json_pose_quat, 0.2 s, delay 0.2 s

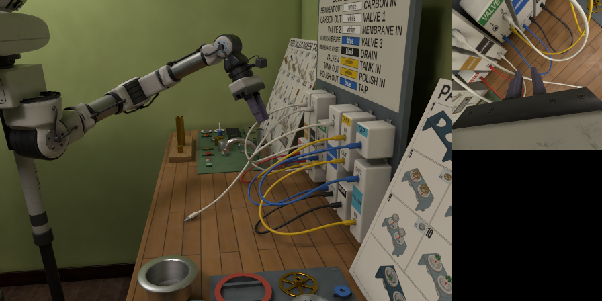R 821 101 252, 39 -27 -88, -58 -82 0, 20. Base. Camera 659 -950 505, 5 95 -31, 100 -6 -4
{"arm": {"position": [0.821, 0.101, 0.252], "rotation": [0.072, 0.924, -0.294, 0.233], "gripper": 0.020}, "base": [0.000, 0.000, 0.000]}

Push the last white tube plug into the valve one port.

{"arm": {"position": [0.768, 0.079, 0.220], "rotation": [0.122, 0.828, -0.513, 0.191]}}
